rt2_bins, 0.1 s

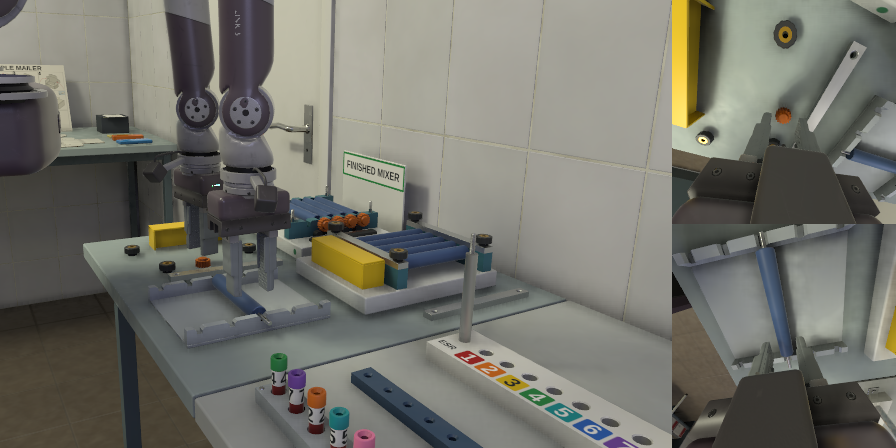R 354 -164 55, 1 0 -100, 100 0 1, 35. L 375 80 39, 0 1 -100, 17 -98 -1, 36. Base. Camera 43 -875 339, 51 82 -25, 85 -52 3

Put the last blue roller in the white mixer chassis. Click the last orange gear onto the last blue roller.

0 128 128 128 128 128 128 161 128 128 128 128 128 128 157 128 128 128
